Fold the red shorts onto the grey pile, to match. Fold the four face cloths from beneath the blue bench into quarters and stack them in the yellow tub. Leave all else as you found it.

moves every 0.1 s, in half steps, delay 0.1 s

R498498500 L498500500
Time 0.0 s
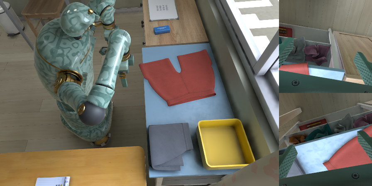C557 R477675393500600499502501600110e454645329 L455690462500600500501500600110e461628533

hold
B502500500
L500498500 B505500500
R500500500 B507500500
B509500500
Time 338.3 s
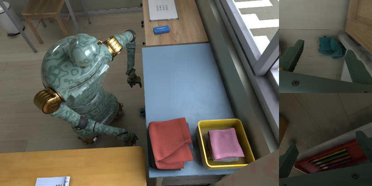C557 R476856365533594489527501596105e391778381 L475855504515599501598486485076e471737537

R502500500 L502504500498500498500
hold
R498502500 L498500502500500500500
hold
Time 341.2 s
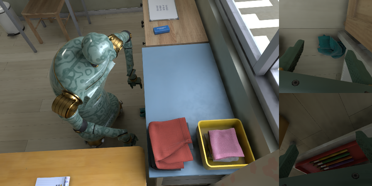C557 R475858364533594489528502596105e390781377 L476856503515599500598485484076e460744545

R460500476500512500500 L510498474500510500500 B507497526
R460500477500512500500 L511498474500510500500 B507498526
R460500478500510500500 L509500474500510500500 B507498526
R458500476498510499500 L510500474500510500500 B506498526
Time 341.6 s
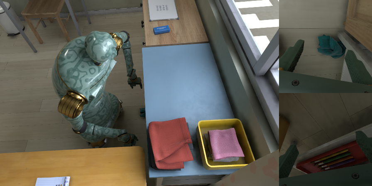C557 R475857364533594489528501596105e390780375 L476856503515599500598485484076e456747547

R459498474498510499500 L510498474500512500500 B506497526
R459500475499510502500e469492491 L511498474500512500500 B507497525
R460500477499512502500 L511498474500510500500 B507497525
R462500479500512500500 L512500475498510499500 B506498525
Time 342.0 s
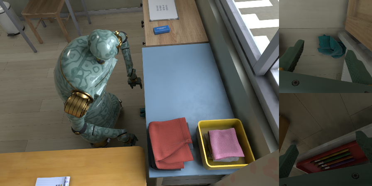C557 R475857363533594488528502596105e390778373 L476856502515599500598485483076e452749549

R462498478500510500500 L510500476498510499500 B506498525
R462500477500510500500 L510500476500510500500 B506498524
R465500478500510500500 L509498478500508500500 B506497523
R464500479500508500500 L510498478500508500500 B506498522
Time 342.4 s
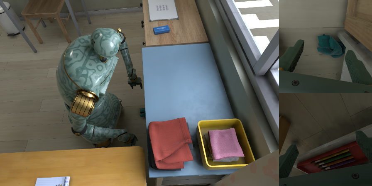C557 R475857363533594488528502596105e391776371 L476856502515599500598485483076e448752550

R466500479500508500500 L507498478500510500500 B506498522
R467500481500508500500 L508500479500510500500 B505498521
R469498482500508500500 L507498480500508500500 B505498520
R469500482500508500500 L507498480501506498500 B505498519
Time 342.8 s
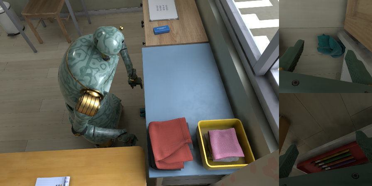C557 R475857363533594489528502596105e392773369 L476856502515599500597485483076e444754551

R472500484500508500500 L509500482500506500500 B505498518
R474500484500508500500 L507500482500508500500 B504498517
R476498485500506500500 L507498485500506500500 B504498515
R478500486500506500500 L504498485500506500500 B503499514
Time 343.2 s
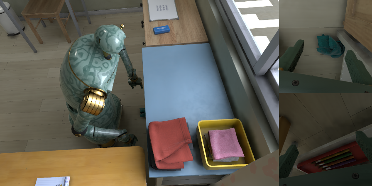C557 R475857363533594488529502596105e394771368 L477856502515599500598485483076e441756551

R479500487500506500500 L506500487500506500500 B503499513
R482500490 L505500488 B503499511
R485498490499504499500 L504498490500504500500 B503499510
R487500491 L502498491 B502499509
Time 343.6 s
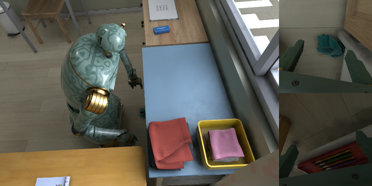C557 R475857363533594489528502596105e395769367 L477856502515599500598485484076e439758551

R488498495500504500500 L503500494499504499500 B502499507
R491500495 L503500494 B501499505
R494500497 B501500504
R496500499 L500498497
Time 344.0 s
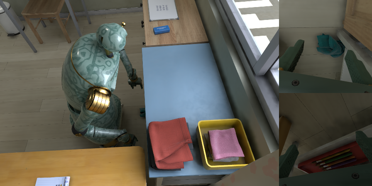C557 R475857363533594488529502596105e395768367 L477856502515599499597485483076e438758551

R497498500
hold
hold
hold
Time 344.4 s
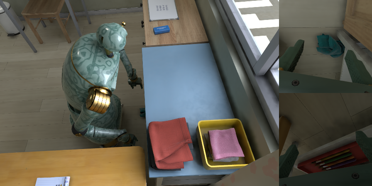C557 R475857363533594488528502596105e395768367 L477856502515599499597485484076e438758551

E492499
E471496
E440492
E405487
E376483
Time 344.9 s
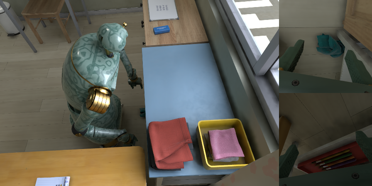C557 R475857363533594488528502596105e395768367 L477856502515599499597485484076e438758551

E357480
E352480
E360481
E380484
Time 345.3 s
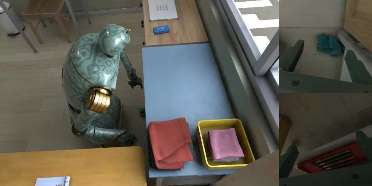C557 R475857363533594488528502596105e395768367 L477856502515599499597485484076e438758551

E412488
hold
hold
hold
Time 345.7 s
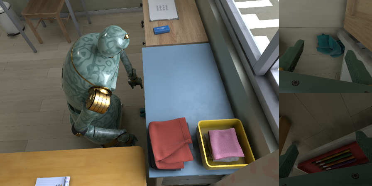C557 R475857363533594488528502596105e395768367 L477856502515599499597485484076e438758551

hold
hold
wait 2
R518508504504514499492
R536518506509528495500
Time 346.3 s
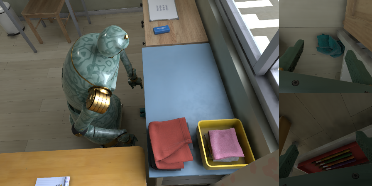C557 R475857363533594488528502596105e395768367 L477856502515599499597485484076e438758551

R546522509511536494500
R544522510511536494492
R546522509511536494500
R545522508510536492492
